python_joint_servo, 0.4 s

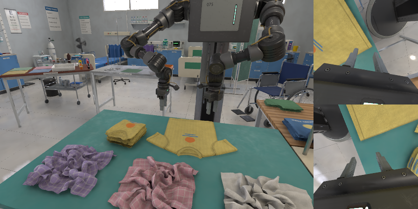R joints 44 44 -85 110 -72 -39 60, 337 -279 865, 0 0 -100, 100 -5 0, 59. L joints 61 -2 -112 92 -70 -29 54, 328 7 865, 0 0 -100, -76 65 0, 45. Torso joints 930. Base. Camera 1306 -47 1277, -89 -25 -37, -27 96 0
right.servo_j([0.773, 0.774, -1.479, 1.914, -1.261, -0.679, 1.050])
right.gripper.move(0.059)
left.servo_j([1.073, -0.031, -1.955, 1.614, -1.229, -0.511, 0.945])
left.gripper.move(0.045)
torso.move(0.930)
base.move(0.000, 0.000, 0.000)

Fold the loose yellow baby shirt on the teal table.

right.servo_j([0.783, 0.741, -1.496, 1.900, -1.263, -0.683, 0.924])
left.servo_j([1.070, -0.032, -1.957, 1.606, -1.224, -0.511, 0.938])
left.gripper.move(0.042)
base.move(0.000, 0.000, -0.001)
